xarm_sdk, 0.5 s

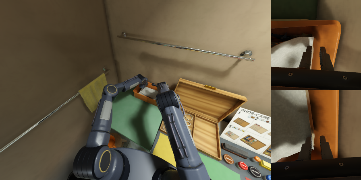R 742 -82 69, 58 -16 -80, 77 -21 60, 18. L 791 105 69, 58 -16 -80, 77 -21 60, 17. Base. Head 15 45. Camera 54 22 736, 68 18 -71, 26 -97 0
right.set_servo_cartesian([741.9, -82.0, 69.1, 143.1, 0.1, 74.7])
right.set_gripper_position(135)
left.set_servo_cartesian([791.3, 104.7, 69.1, 143.2, -0.2, 74.7])
left.set_gripper_position(131)
base.move(0.0, 0.0, 0.0)
head.move(14.9, 45.1)

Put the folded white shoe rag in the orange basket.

right.set_servo_cartesian([733.6, -79.5, 100.5, 145.0, 0.1, 74.7])
right.set_gripper_position(174)
left.set_servo_cartesian([782.8, 107.0, 99.4, 144.8, -0.2, 74.8])
left.set_gripper_position(177)
base.move(-0.2, 0.0, 0.0)
head.move(15.1, 45.0)
